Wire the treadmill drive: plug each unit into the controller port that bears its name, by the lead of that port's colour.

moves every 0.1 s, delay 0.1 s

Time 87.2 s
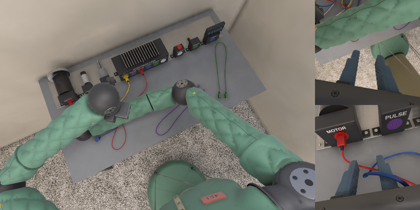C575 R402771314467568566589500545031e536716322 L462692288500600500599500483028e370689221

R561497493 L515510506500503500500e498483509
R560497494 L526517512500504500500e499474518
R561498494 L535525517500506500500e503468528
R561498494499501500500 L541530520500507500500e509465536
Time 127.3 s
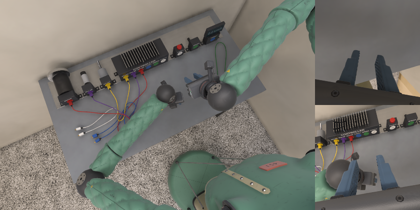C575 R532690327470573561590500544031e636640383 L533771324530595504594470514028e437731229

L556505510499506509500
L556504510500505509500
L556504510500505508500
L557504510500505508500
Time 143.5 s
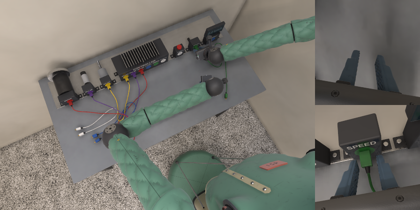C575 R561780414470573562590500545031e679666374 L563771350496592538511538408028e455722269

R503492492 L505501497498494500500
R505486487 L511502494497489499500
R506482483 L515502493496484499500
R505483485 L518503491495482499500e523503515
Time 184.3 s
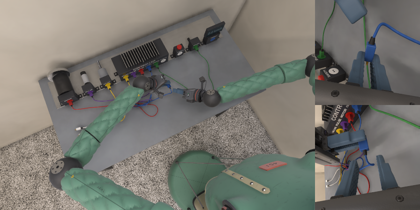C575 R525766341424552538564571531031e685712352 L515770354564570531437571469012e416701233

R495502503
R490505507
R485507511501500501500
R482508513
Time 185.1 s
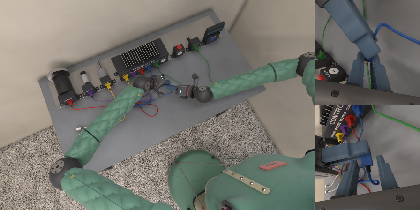C575 R515770348423552538563571532031e677714354 L515770354564570531437571469012e416701233

hold
R501500499500500500469
hold
hold
hold
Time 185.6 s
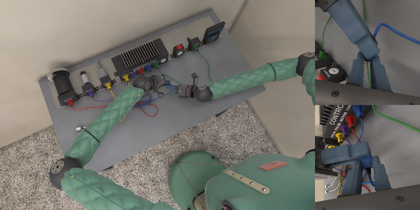C575 R515770348423552538563571532017e677714354 L515770354564570531437571469012e416701233

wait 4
R500501499
hold
hold
R500500499
hold
L501500499500500500516
hold
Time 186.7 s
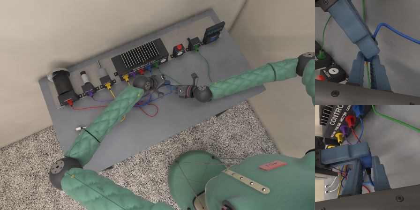C575 R515770348423552538563571531017e677714354 L515770354564570531437571469012e416701233

hold
R500500499
L499499499
L493494496
R502500500 L485488492500499501500
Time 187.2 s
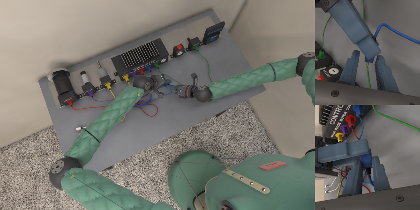C575 R515770348423552538563571532017e677714354 L515770353564570531437571469028e415700232

R509501505502500497500 L472487487499496503500
R519501512504501493500 L460489482498492504500
R530502520506501488500 L451496478496487506500
R537502525507500485500e513466515 L446502477495484508500e481477466
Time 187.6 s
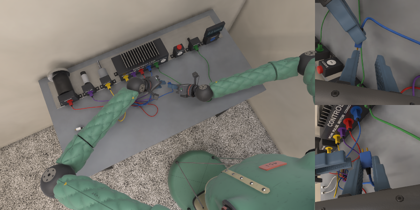C575 R520770352427555540567566534017e680709357 L502765347558574534437568462028e409693221

R541502528508500483500e515464515 L445505476494483508500e484478467
R543502529508500483500e515467511 L444506476494483508500e486480467
R543503528508501483500e515471508 L445507475494483507500
R544502529508501483500e515471507 L443506474493483507500
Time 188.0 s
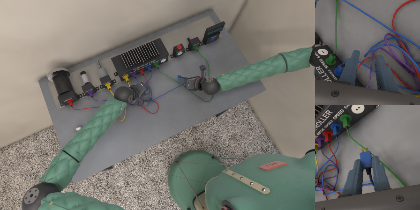C575 R536771364440565547580544540017e687695361 L480767337541582540442557442028e403684206

R543502529508501483500 L444505474492483507500
R543502529508501483500 L445505475492483507500
R542501528508500484500 L445506474492483506500
R541501528507500484500 L444506473491483505500
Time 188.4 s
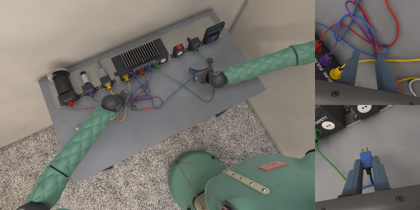C575 R554772376457571556588519543017e694686362 L457770326523589538454545423028e400678193

R534501523506501487500 L445505473491483504500
R526500517505501490500 L444505473491482504500e496485481
R515500508503500494500 L445506472490482504500
R506500503 L445505473490483504500
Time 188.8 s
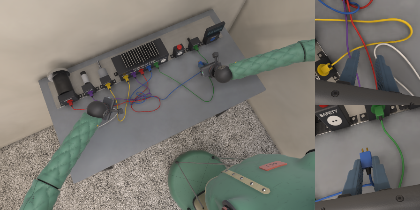C575 R566772386469572562590501544017e697681362 L434772315510595530473532409028e399673184

L445505473490483503500
L446504472490483502500
L446504472490483501500
L448504472490483501500
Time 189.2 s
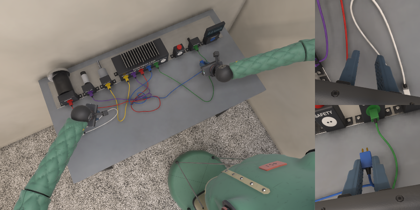C575 R566772386470572563590499544017e697681362 L412774303501598518495518402028e399669178

L447505472490482500500e499493496
L450504473490483500500
L457503478492486499500
L469503483494490499500
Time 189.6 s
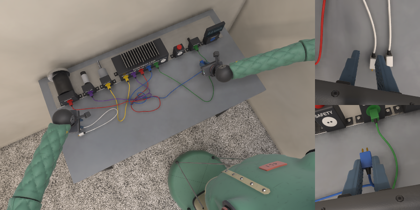C575 R566772386470572563590500544017e697681362 L391775291500600504519504402028e399667175

L484501491497495500500
L495500496
hold
hold
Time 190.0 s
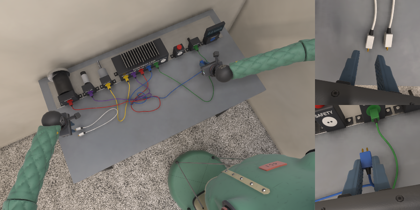C575 R566772386470572563590500544017e697681362 L385776288500600500526500403028e399667175

hold
hold
L502499500
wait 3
R507501504 L502507499500498500500
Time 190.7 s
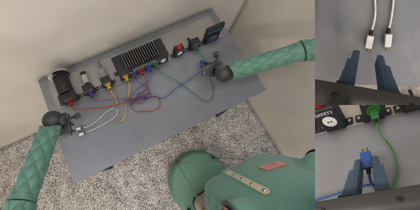C575 R566772386470572563590500544017e697681362 L385776288500600500525500403028e399667175

R514502510 L502515499500496500500
R524503520 L502523499500496500500
R533504528e522486492 L502526499500496500500
R539505534e524483491 L502522499
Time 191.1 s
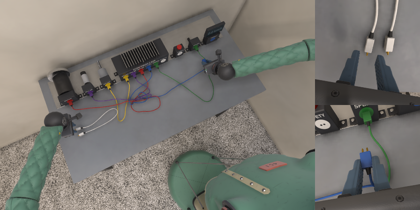C575 R573773392470572563590500544017e704678360 L385783288500600500530500405028e399670177

R542505536 L501516499500499501472
R542506536 L500507500
R539506535
R531508535
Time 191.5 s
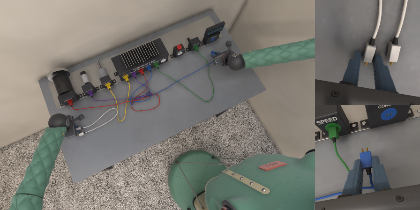C575 R589775407470572562590500544017e714672355 L385789288500600500532500405012e399672178

R519511532
R506512528
R498511524
R494508515
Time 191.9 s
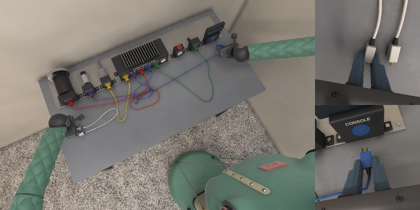C575 R594780420469572562590500544017e712672356 L385789288500600500532500405012e399672179

R496504508
R499501503
R500500502
hold
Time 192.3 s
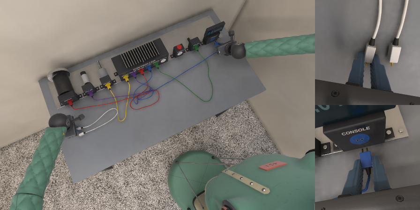C575 R593781424470572562590500544017e710673357 L385789288500600500531500405012e399672179

hold
hold
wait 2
R498499499
R495498499
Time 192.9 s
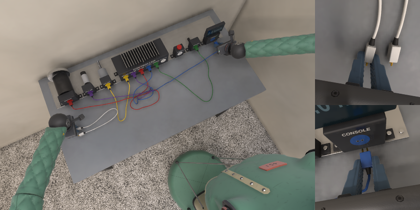C575 R593781424470572562590500544017e710673357 L385789288500600500531500405012e399672179

R495498501
R497499503
R498500505
R498500506
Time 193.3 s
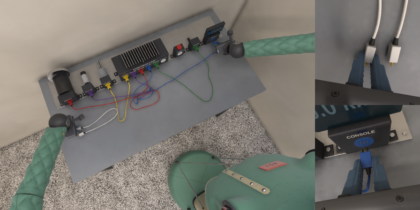C575 R591781425470572562590500544017e708674358 L385789288500600500531500405012e399672179

R498500507
R498500507e492498506
R497501507
R496501509
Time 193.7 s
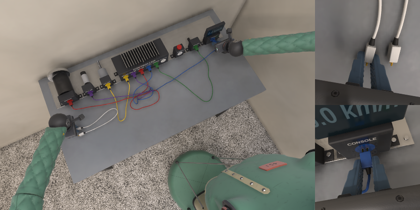C575 R590781427470572562590500544017e707673360 L385789288500600500531500405012e399673179

R496501511500500501500
R496502512
R497502510
R497502508
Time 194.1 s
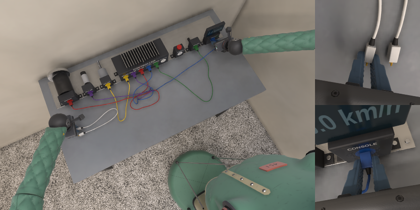C575 R589780429469573562590501544017e706673360 L385788288500600500531500405012e399673179

R500501503
R502500498
R502500497
hold
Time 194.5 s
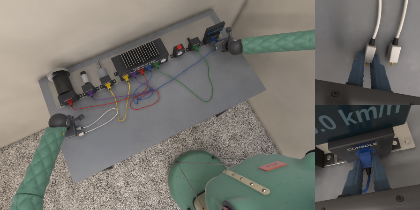C575 R589780429469572562590500544017e706673360 L385789288500600500532500405012e399673179

hold
R501500497500500500514
hold
R501500497
